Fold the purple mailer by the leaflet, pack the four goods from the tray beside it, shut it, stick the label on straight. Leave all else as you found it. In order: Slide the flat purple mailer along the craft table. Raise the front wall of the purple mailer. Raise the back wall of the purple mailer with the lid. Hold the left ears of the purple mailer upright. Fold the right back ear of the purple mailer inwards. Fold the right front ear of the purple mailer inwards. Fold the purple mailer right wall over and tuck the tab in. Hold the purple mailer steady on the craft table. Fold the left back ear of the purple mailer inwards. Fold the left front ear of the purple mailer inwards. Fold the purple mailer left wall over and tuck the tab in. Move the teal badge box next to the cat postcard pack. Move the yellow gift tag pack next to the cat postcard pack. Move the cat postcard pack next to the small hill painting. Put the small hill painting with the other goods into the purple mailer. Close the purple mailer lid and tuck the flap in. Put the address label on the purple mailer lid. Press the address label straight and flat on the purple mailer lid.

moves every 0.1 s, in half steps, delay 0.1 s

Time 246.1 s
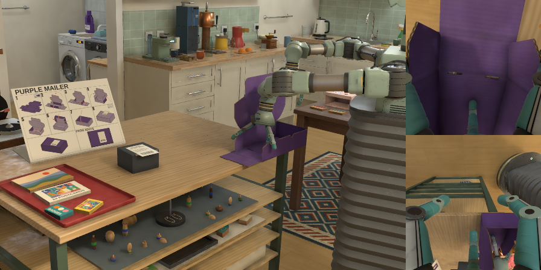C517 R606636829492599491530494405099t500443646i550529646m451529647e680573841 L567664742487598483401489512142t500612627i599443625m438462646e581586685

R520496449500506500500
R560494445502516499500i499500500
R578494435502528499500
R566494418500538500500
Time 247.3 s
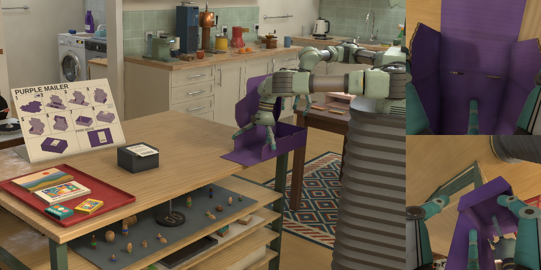C517 R608636790478597495474489404097t500443646i549529646m453527647e674579838 L568664742488598483401489512142t500611626i595445629m437464647e581586685

R448506489m495504499
R497498499500502500500
R554492506502472490500m496501500
R597488510504452485500m497500500
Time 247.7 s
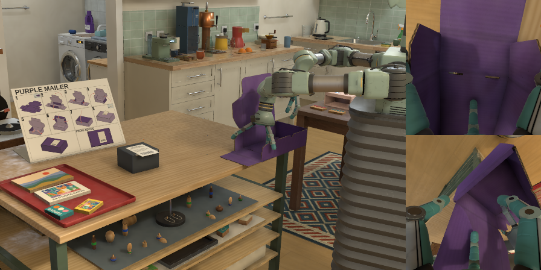C517 R598637787471596498457486411100t500443646i549529646m450532646e667582835 L567664742488598483401490512142t500612626i597443627m437464647e581586685

R625486512504444480500m498498500
R611488510503452483500m500497500
R571494506m501497500
Rm503498500
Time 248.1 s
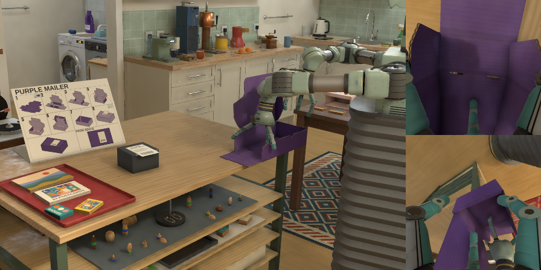C517 R616636789481598494482491402101t500443646i549529646m448531646e678578840 L568664742488598483401489512142t500612626i597444627m437464648e581586685

hold
R501498497
hold
hold
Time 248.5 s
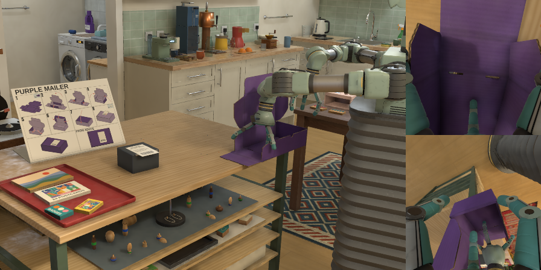C517 R620635789484598493488491401099t500443646i549529646m450529646e680578841 L568664742488598483401490512142t500612626i597444627m437464648e581586685

hold
R498498490501510497500 L498502486i501500499m500500499
R496498482501520493500e472494491 L490478478i501500500m500500499
R495498476500526491500e463492487 L474466464i500500501m500499500
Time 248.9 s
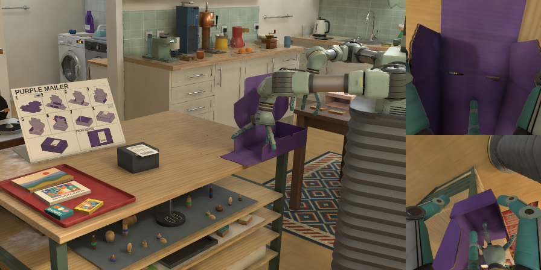C517 R620635789484599494485491402099t500443646i549529646m450529646e680577841 L567664741488598482401490512142t500612626i597444627m434464647e581586685

R496496473500530491500 L460456452m500499501
R499496470501530493500 L452462441t500499500m485491494
R501496469503532492500 L447470439501500502500t500498501i499501501m478487488
R499496470502532490500 L440476447504500503500t500498501m473484483
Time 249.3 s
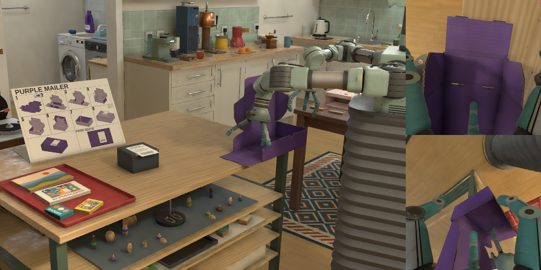C517 R619635785488599496468493406099t500443646i549529646m450529646e674576839 L560658734485596478402488513142t500611626i596444629m428459645e579580681

R496498473502532490500 L430478458507500501500m481489486
R496498473500532491500 L423480468512500501500t500499500
R496498473500530491500 L421480473514498502500i502499497
R498498472500532491500 L420480476517498503500
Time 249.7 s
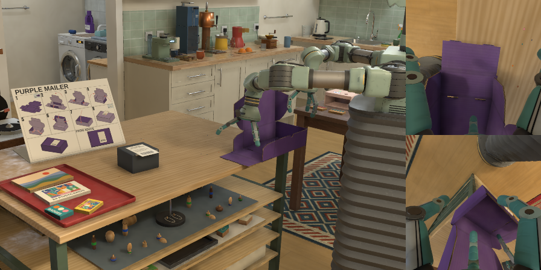C517 R618635780494600499451496413099t500443646i549529646m450529646e668577835 L548655727485597483402487512142t500609627i593446632m406446630e577578673

R496498473500530491500 L421480477517498503500
R485500472501528493500 L421480477517500503500i503498496
R471504472501524493500 L420480480517500503500
R457508474 L420480480517500503500
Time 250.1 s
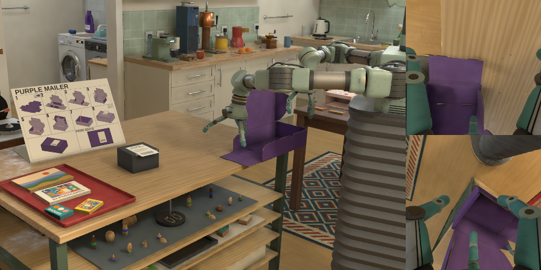C517 R617635776498600500436499423099t500443646i549529646m450529646e662577832 L535652724484598492402484510142t500609627i592447633m406446630e577578667

R450512479501508497500 L421482482517500503500
R448514483 L423490485517498503500
R446514483 L429502494517498503500
R446514483 L452526511512498503500
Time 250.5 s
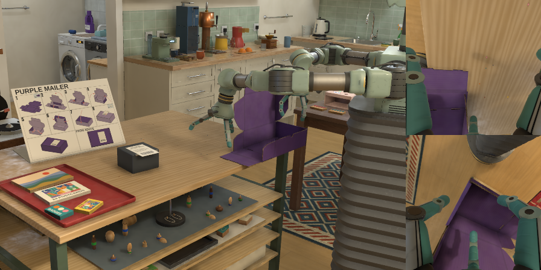C517 R607638772500600500432501426099t500443646i549529646m450529646e653579825 L519650721482598503402482507142t500609627i592447633m406446630e577581667

R446514483 L479548525508500503500
R446514483 L497564537
R449518484 L507566539
R461540492 L509546529
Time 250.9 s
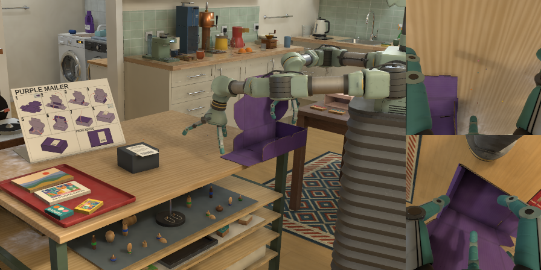C517 R598641770501600500432501426099t500443646i549529646m450529646e648580821 L516658726482598506402481507142t500609627i592447633m406446630e578586673

R477566498
R490586502 L506504504
R495594504
R496596506
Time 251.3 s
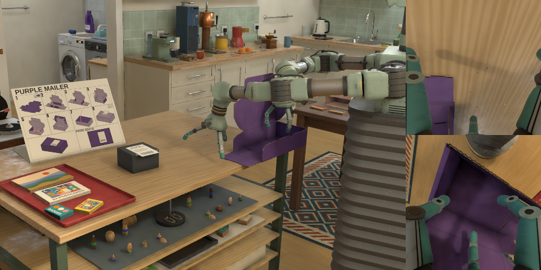C517 R594652770501600500432501426099t500443646i549529646m450529646e645586817 L516663729481598506402481507142t500609627i592447633m406446630e580590679

R496594506
R497576504
R501554502
R502538499
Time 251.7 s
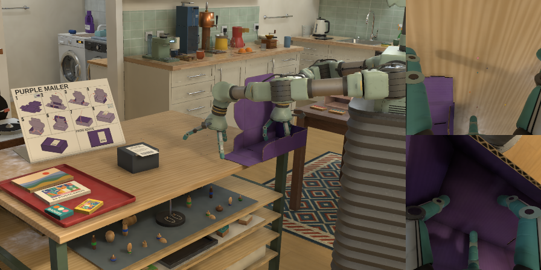C517 R593667771500600500432501426099t500443646i549529646m450529646e646596816 L516663729481598506402481507142t500609627i592447633m406446630e580590679

R502530499
R503528501m500500501
Ri499501501
Rt500500501
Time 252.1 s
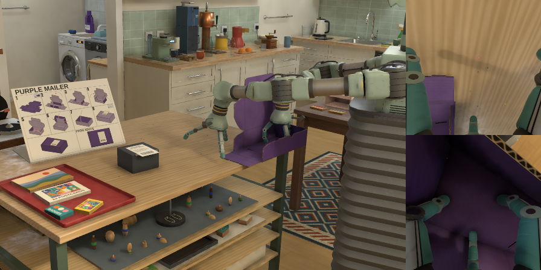C517 R593668770499600500433499426098t500443646i550527645m450528646e646598815 L517663729481598506402481507142t500609627i592447633m406446630e580590680

R505526502
Rt500501501i498502502m500502502
hold
Ri498503502
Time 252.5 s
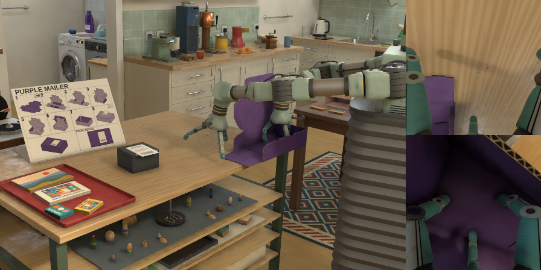C517 R593668770499600500432499426098t500442647i550527646m451527646e646598815 L517663729481598506402481506142t500609627i592447633m406446630e580591680

Ri498503502
Rt500501501m500503501 L501498502
Ri498503502
Ri498504502
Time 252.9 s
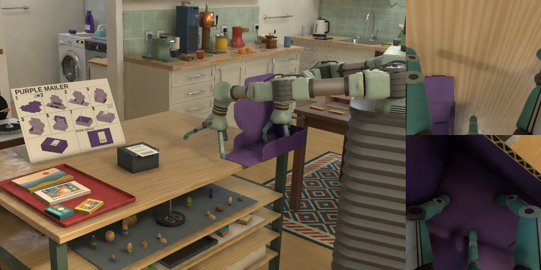C517 R593668770499600499432499426098t500443647i550527646m451528647e646598815 L517663729481598506402481507142t500609627i592447633m406446630e580591680

hold
Rt500501500i497504501
Rm500503501
hold
Ri497504501 L512498507
Rm499504501 L532498521
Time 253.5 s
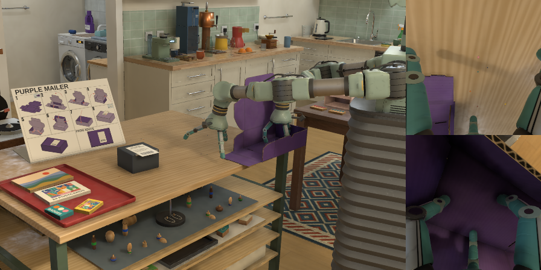C517 R593668770499600499432499426098t500443647i550528647m451528647e646598815 L517663729481598506402481506142t500609627i592447633m406446630e580591681

Ri497505501 L545498507496502497500
L548494466491504491500
L554492435484504485500
Ri496505501 L570490432482506480500
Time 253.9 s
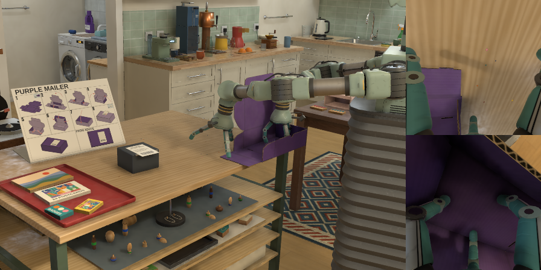C517 R593668771499600499432499426098t500444647i550528647m451528647e646598815 L524662728483599503402483508142t500609627i592447633m406446630e579589676

L592492450482502480500
L605494475486490484500
Rm499504500 L611496497492476488500m499498498
L611498516497464493500m498497498
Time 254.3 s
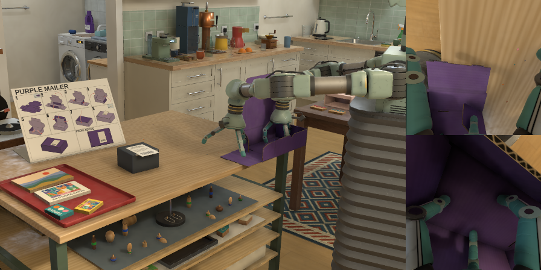C517 R593668771499600499433499426098t500444647i550528647m451528647e646598816 L539661720493600494400493507142t500609627i592447633m406447630e577585665

Rt500499500 L602498534498456496500m498496497
L590498551499454498500m498497497
L572500564499452498500
L551500571499452498500m498498498
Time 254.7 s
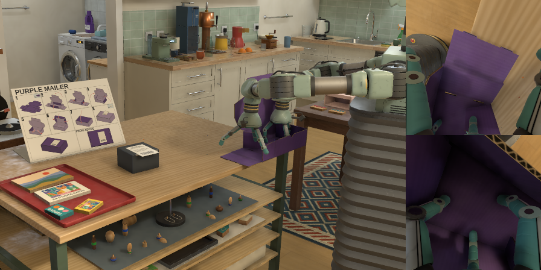C517 R593668770499600499433499426098t500443646i550528647m451528646e646598815 L557661727497600492402495479142t500609627i592447633m406445630e577585666

Ri496505501 L527498549m497498497
L503492505499496498500m497498497
Ri495505501 L478478466502522499500
Rm499504501 L458460443502538499500m498500498
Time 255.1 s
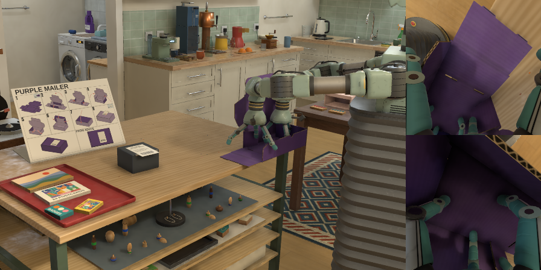C517 R593668771499600499433499426098t500444646i550528647m451528646e646598815 L560661732498600491405495469142t500609627i592447633m404443628e578586672

L448444436502542499500
L443430434500542500500
L455438424500540500500m498500499
Rt500498500 L477464405500538500500m499500499
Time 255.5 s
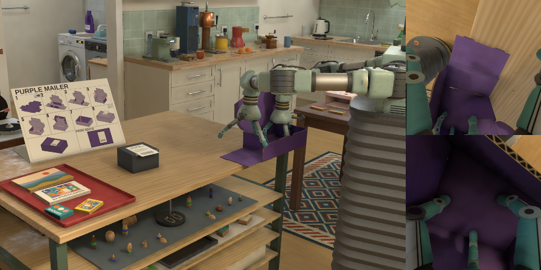C517 R593668771499600499433499426098t500444646i550528647m451528646e646598815 L551650720496600493400496495142t500609627i592447633m404445628e576577660

L499490385500534500500
L510506376500532500500
Rt500498501 L522520382500528500500
L537536399500524500500m499499499
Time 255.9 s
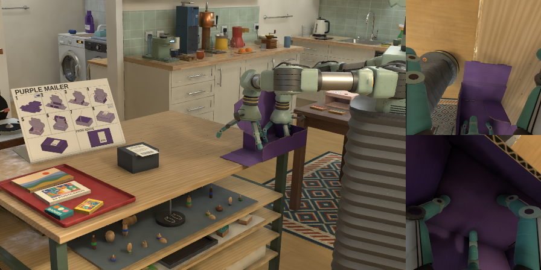C517 R593668770499600499433499426098t500443646i550528646m450528646e646598816 L551650701494600494401495514142t500609627i592447633m406446629e577575640

L555554433497518499500
L563568475
Rt500498500 L538560511
Ri495506501 L485540534
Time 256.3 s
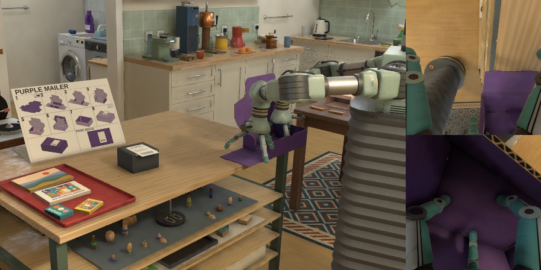C517 R593668770499600500433499426098t500443647i550528646m450528647e646598815 L559658693494600494403495522142t500609627i592447633m405445629e579578631

Rm500505501 L443516553
L431504574
Ri494506501 L451498594
L482498608
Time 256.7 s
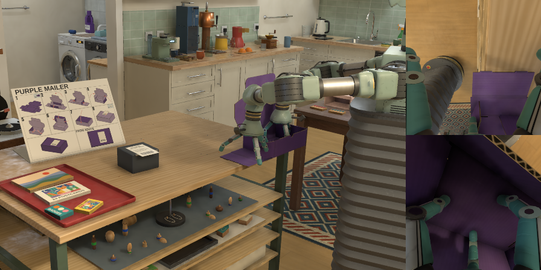C517 R593668770499600499433499426098t500443647i550528646m450528647e646598815 L552662702495600493403496522142t500609627i592447633m405444628e577582640

L519498606m499502500
Rm500506501 L555498594
L582498567m498501499
L601498537
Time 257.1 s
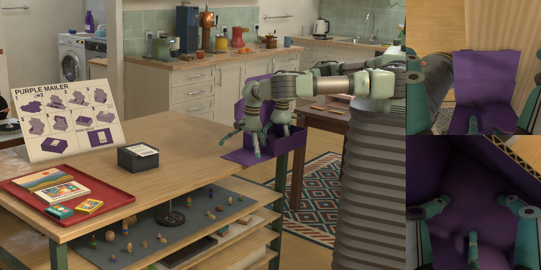C517 R593668770499600499433499426098t500443647i550528646m451528647e646598815 L557662720494600493403496522142t500609627i592447633m406446630e576583658

L574494512m498499498
Rt500497500 L512486503m498498498
L456472496m498498498
L431456488
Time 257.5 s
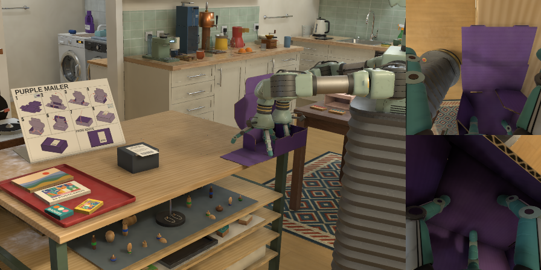C517 R593668770499600499433499426098t500444647i550529646m451528647e646598815 L563660721494600493402495522142t500609627i592447633m403445628e576582658

L433440479
L443426473m500499500
L462432476m501500501
Rm500506500 L477456484
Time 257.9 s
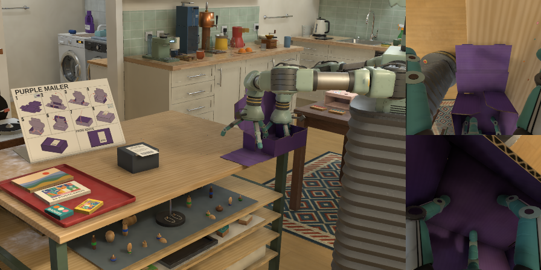C517 R593668770499600499433499426098t500444647i550528646m451528647e646598815 L553649718494600494403496522142t500609627i592447633m403444628e576575656

L490480493
Rt500496500 L497494499500500500500
hold
Ri493506501
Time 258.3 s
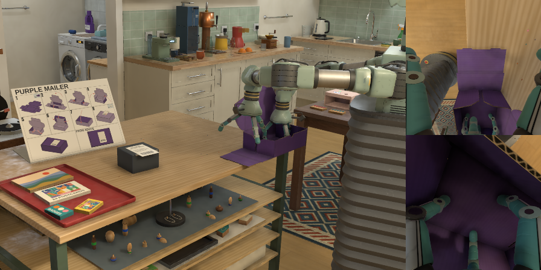C517 R593668770499600499433499426098t500443647i550528646m451528646e646598815 L552647717494600494403496522142t500609627i592447633m404445628e576574655

hold
hold
L498500501
hold
L498502501
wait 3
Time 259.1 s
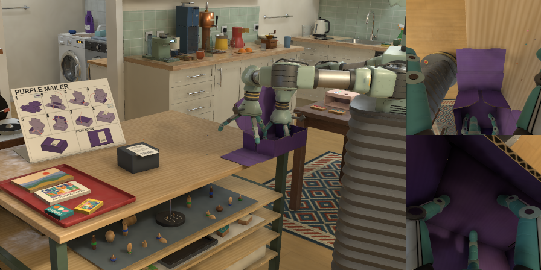C517 R593668770499600499433499426098t500443647i550529646m450528646e646598815 L552647717494600494403496522142t500609627i592447633m404445628e576574655

Rt500495500 L517510481506520504500
L538522463513540509500
L552532447517556512500
Rm500506501 L559534442519560513500
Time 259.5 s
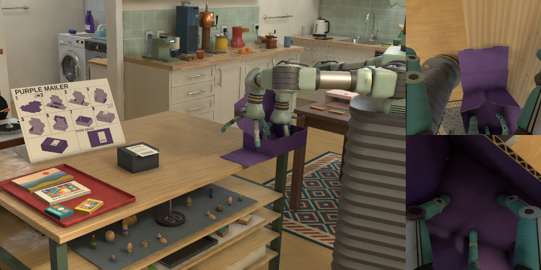C517 R593668771499600499433499426099t500443647i550529646m451528646e646598815 L555649713490600499406491534142t500609627i592447633m404445628e576575650

L559536442519562513500
L560534443519562513500
L560536443519562513500
L560534443519562513500
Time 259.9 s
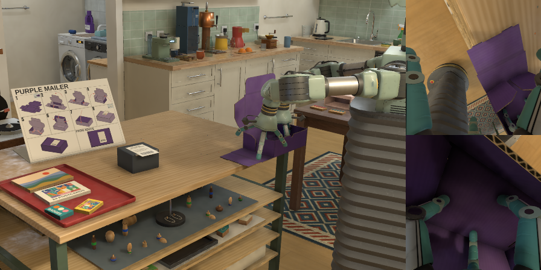C517 R593668770499600499433499426099t500442647i550528646m451528647e646598815 L566656703484597516429478566142t500609627i592447633m404445628e581580626

Rt500497500i492506501 L560536443519562513500
L558536444519560513500
Rm500507501 L555548448519556513500
L547562454517550512500
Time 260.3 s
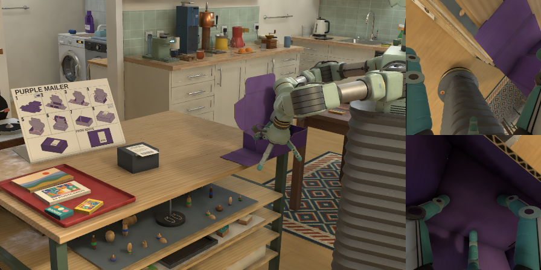C517 R593668770499600499433499426099t500442647i550529646m450528647e646598815 L575661695485594530454466582142t500609627i592447633m404445628e587584613

L532588470511534508500
L517612485
L505630496
L499632507e494572534
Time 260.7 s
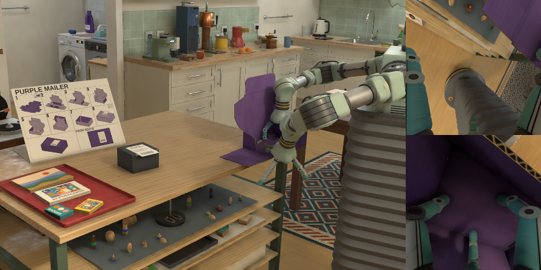C517 R593668770499600499433499426099t500442647i550528646m451528647e646598815 L580676690487591539472459587142t500609627i592447633m404445628e593591604

Rt500498500 L482604537e479562559
Re497510493 L470564563500500500500e468542573
L467504553497498499500
Rm500507500 L478458524489494496500
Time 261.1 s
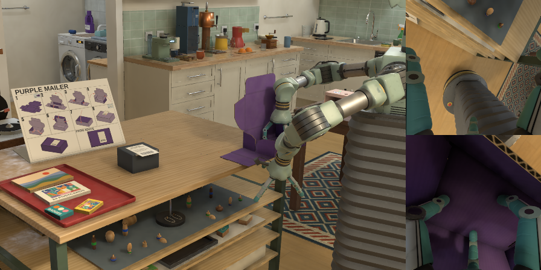C517 R593668770499600499433499426099t500442647i550529646m451528647e646599816 L577693696488591539472459587142t500609627i592447633m404445628e591602613

L489426496480488494500
L502414486471482489500
L508408485466478485500
Rt500499500 L512402488464476484500
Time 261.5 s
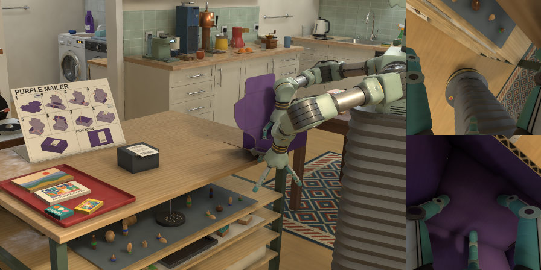C517 R593668770499600499433499426099t500442647i550528646m450529646e646598816 L576682696489596527464471589142t500608628i592447633m404445628e587596617

Ri492506501 L514398496464476484500t500502498e468418550
L516396501466478483500
Rm501506501 L510400517467478482500t500503498
L504406531469480481500
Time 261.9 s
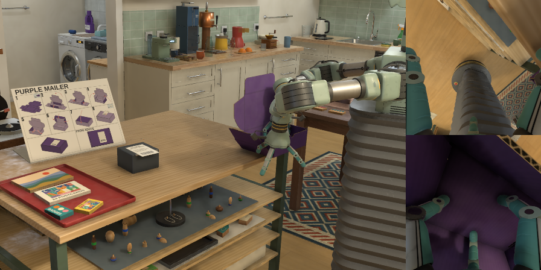C517 R593668770499600499433499426099t500442646i549529646m450529646e646598816 L578666694496600506450493587142t500608628i592447633m404445628e582583624

L493412547474482481500t500502498
L490416560476484482500
Rt500499500 L491424570483482488500
Rt500501500 L493434579490482493500
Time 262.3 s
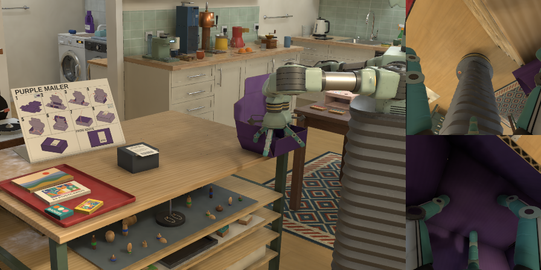C517 R593668770499600499433499426099t500442646i549529646m450529646e646598816 L577652701507599492442511581142t500608628i592447633m404445628e578573638

L497442583496482497500
L499448587500482500500
L502454590500484500500t500503497
Rm502506501 L505460586500484500500
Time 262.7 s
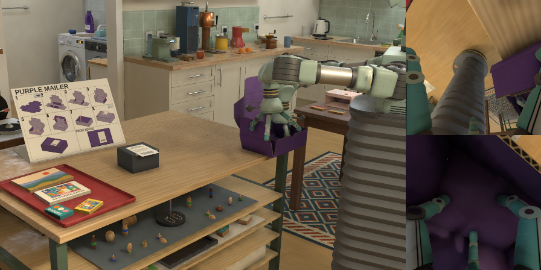C517 R593668770499600499433499426099t500443646i550529646m450529646e646598816 L576642715509599490433514573142t500608628i592447633m404445628e576568652

L505472562
Rm502505501 L503484534500494500500
Lt500504496
Rt500501500
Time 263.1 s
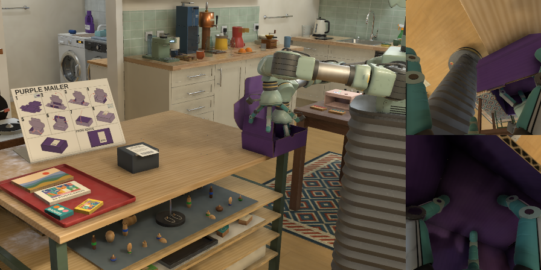C517 R593668770499600499433499426099t500443647i550529646m450529646e646598815 L577638725510599490429514569142t500607628i592447633m404445628e577566662

Lt500505495
L500500500
Lt500504498i499501501m510506509
Li490506508m518510514
Rt500502500 Li492505506m518510513
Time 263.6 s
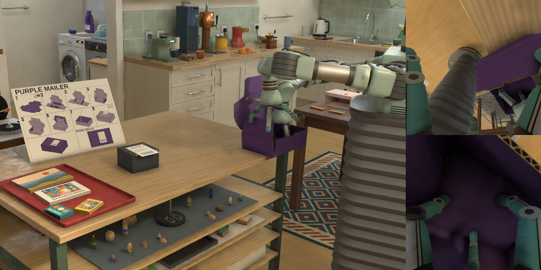C517 R593668770499600499433499426099t500443647i550529646m450529646e646598816 L577638725510599491429514569142t500608628i591447634m406446630e577566662

Rm502504501 Li483510511m519511511
Ri491505501 Lt500494506m520511509
Lt500488511m520511508
Lm520512506
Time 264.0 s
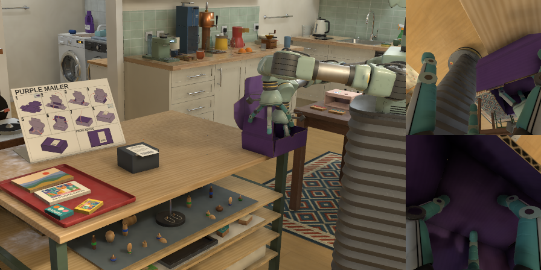C517 R593668770499600499433499426099t500443647i550529646m450529646e646598816 L577638725510599491429514569142t500608630i569460650m433461648e577566662

Lt500493505m516509503
Li505497498m511506501
Lm508504499
Lm507504499
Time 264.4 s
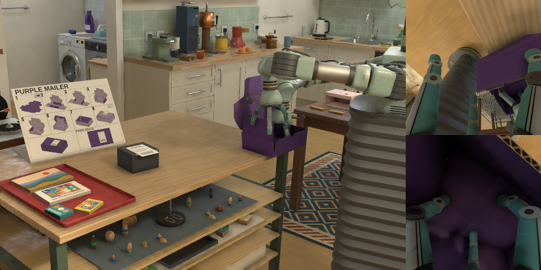C517 R593668770499600499433499426099t500443646i550529646m450529646e646598816 L577638725510599491429514569139t500599637i566462651m450471652e577566662

Rt500503500 Li502499499m506504499
Rm503503501 Lm506504498
Lm506503498
Lt500488506m505503497
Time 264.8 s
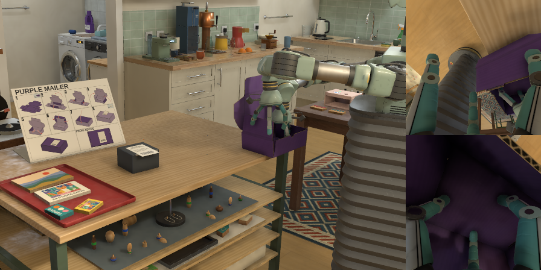C517 R593668770499600499433499426099t500443646i550529646m450529646e646598816 L577638725510599491429514569133t500599637i568461650m460477650e577566662

Lt500472513m505503497
Lt500472512
Lt500471509
Lt500470505
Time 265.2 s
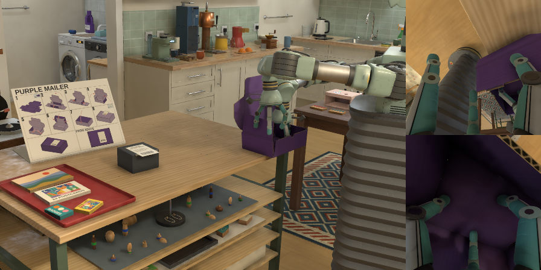C517 R593668770499600499433499426099t500443646i550529646m450529646e646598816 L577638725510599491429514569114t500576648i568461650m465480647e577566662

Ri491504502 Lt500470503
Lt500473499
Rm503502501 Lt500485497
Ri491504501 Lt500501496
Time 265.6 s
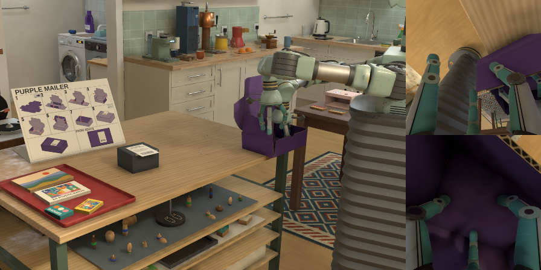C517 R593668770499600499433499426098t500444646i549529647m450529646e646598816 L577638725510599491429514569089t500540653i568461650m466480646e577566662

Rt500502501 Lt500511495
Lt500510495
Lt500509494
Rt500501500 Lt500504494
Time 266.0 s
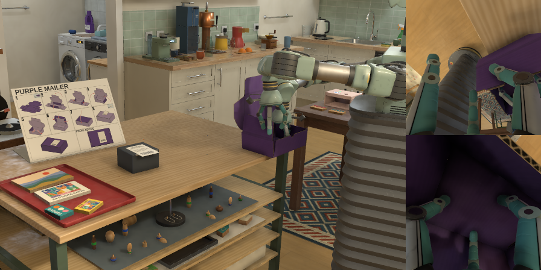C517 R593668770499600499433499426098t500444647i549529647m450529647e646598816 L577638725510599491429514569091t500543647i568461650m466480646e577566662

Lt500497496
Lt500494499
Li508496495
Rm504501501 Lt500497500i502499499
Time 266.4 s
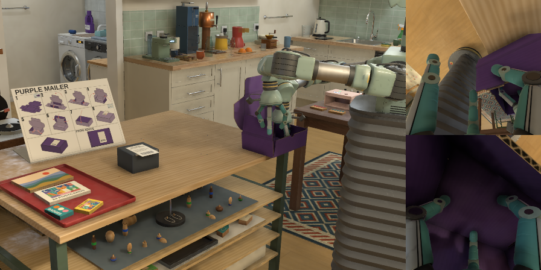C517 R593668770499600499433499426098t500444647i549529647m450529647e646598816 L577638725510599491429514569092t500544641i568461650m466480646e577566662

hold
Rt500500501 Lt500498498i501499499
hold
Lt500498498
Lt500498499i504498498
